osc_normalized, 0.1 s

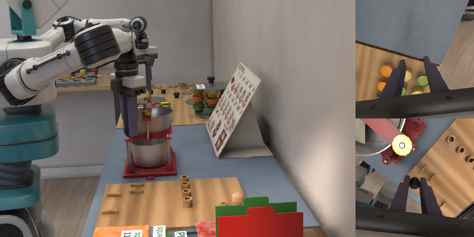R 345 -177 172, 0 0 -100, 34 -94 0, 23. L 491 408 178, 1 0 -100, -98 -22 -1, 40. Base. Camera 150 -1562 571, 23 94 -26, 97 -25 -4

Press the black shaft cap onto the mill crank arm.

[0.048, 0.091, 0.125, -0.007, -0.005, 0.142, 1.00, 0.000, 0.000, 0.000, 0.000, 0.000, 0.000, 0.37, 0.000, 0.000, 0.000]
